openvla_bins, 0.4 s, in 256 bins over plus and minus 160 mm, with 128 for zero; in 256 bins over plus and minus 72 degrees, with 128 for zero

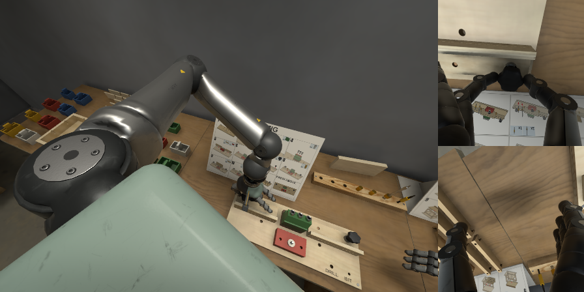R 631 381 474, 0 60 80, -75 -53 40, 126, tips 0 -75 145, 23 74 147, 0 74 147, -23 74 147. L 107 200 666, 0 61 80, -93 -30 23, 35, tips 0 27 145, 23 -99 132, 0 -26 147, -23 -102 129. Base. Head 42 53. Camera 731, 0 -61 -80

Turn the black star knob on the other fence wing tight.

128 128 128 128 128 128 255 128 128 128 128 128 128 128 128 128 128 128 128 128 128 128 128 128 128 29 128 114 123 128 133 132 128 150 119 128 133 131 128 128 128 128 128
